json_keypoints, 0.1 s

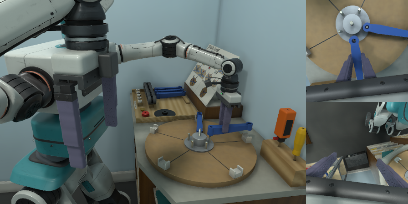R 300 -330 1122, 0 0 -100, 0 100 0, 128. L 588 221 879, 0 0 -100, -34 94 0, 25. Base. Camera 481 -667 1350, -20 90 -39, 98 22 0
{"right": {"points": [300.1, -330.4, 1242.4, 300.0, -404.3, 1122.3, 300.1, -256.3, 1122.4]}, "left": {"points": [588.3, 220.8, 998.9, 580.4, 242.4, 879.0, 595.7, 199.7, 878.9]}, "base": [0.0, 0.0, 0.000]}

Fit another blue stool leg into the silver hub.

{"right": {"points": [300.0, -330.4, 1242.4, 299.9, -404.4, 1122.3, 300.0, -256.4, 1122.4]}, "left": {"points": [588.3, 220.8, 996.9, 584.6, 230.7, 877.0, 591.5, 211.5, 876.9]}, "base": [0.1, 0.0, 0.000]}
